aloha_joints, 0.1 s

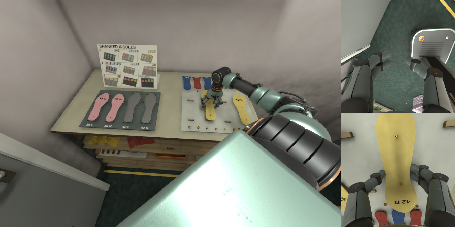R joints -5 65 88 65 -84 -50, 401 -567 891, 0 -1 -100, 67 74 0, 51, tips 0 -35 145, 12 32 146, -12 35 146. L joints -38 9 128 0 -92 89, 207 290 774, -3 13 -99, -11 -99 -12, 30, tips 0 24 145, 12 -23 147, -12 -23 147. Torso joints 758. Base. Head -36 52. Camera 112 -46 1512, 50 -36 -79, -59 -81 0
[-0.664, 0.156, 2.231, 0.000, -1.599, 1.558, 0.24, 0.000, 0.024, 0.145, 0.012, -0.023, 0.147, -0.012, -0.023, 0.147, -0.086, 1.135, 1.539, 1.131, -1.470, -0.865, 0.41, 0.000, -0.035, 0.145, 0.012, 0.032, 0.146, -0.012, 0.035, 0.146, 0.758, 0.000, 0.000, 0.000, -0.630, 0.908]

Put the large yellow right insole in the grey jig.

[-0.664, 0.156, 2.231, 0.000, -1.599, 1.558, 0.24, 0.000, 0.024, 0.145, 0.012, -0.023, 0.146, -0.012, -0.023, 0.146, -0.096, 1.163, 1.555, 1.160, -1.468, -0.851, 0.29, 0.000, -0.023, 0.143, 0.012, 0.024, 0.145, -0.012, 0.025, 0.145, 0.758, 0.000, 0.000, 0.000, -0.629, 0.908]
